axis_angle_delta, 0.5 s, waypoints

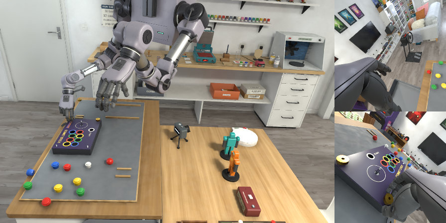R 370 -359 951, 0 -2 -100, 73 69 -1, 30, tips 15 24 124, 22 70 126, 5 70 125, -11 40 66, -27 37 59. L 589 255 1362, 0 0 -100, -100 0 0, 96, tips 15 12 123, 26 -105 124, 5 -106 125, -16 -106 122, -40 -102 103. Base. Camera 1079 794 1723, -73 -48 -48, -58 81 7

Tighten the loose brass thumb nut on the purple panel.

right position: 0.1 0.1 0.1; rotation: 0.02 0.01 1.00 60.6; gripper: 3.0; thumb: 0.0 -0.1 0.0; index: 0.0 -0.1 0.0; middle: 0.0 0.0 0.0; ring: 0.0 0.0 0.0; little: 0.0 0.0 0.0
left position: 0.0 0.0 0.0
base: 0.0 0.0 0.0
